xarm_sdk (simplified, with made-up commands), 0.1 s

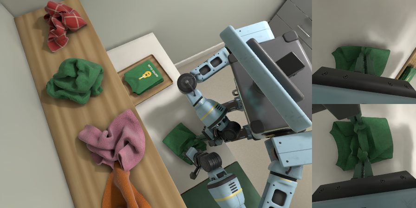R 314 117 52, 55 -3 -83, 58 -70 41, 5. L 411 195 54, 35 -25 -90, 58 -70 42, 6. Base. Camera 581 237 1044, -5 -34 -94, -99 14 0
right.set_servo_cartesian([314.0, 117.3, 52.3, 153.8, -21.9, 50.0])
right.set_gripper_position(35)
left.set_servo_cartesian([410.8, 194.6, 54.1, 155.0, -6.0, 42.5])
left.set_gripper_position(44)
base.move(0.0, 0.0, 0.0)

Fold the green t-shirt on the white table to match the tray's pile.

right.set_servo_cartesian([306.2, 125.4, 40.3, 153.8, -21.8, 50.1])
right.set_gripper_position(16)
left.set_servo_cartesian([404.1, 203.0, 42.1, 154.9, -6.0, 42.6])
left.set_gripper_position(29)
base.move(0.1, 0.1, 0.0)
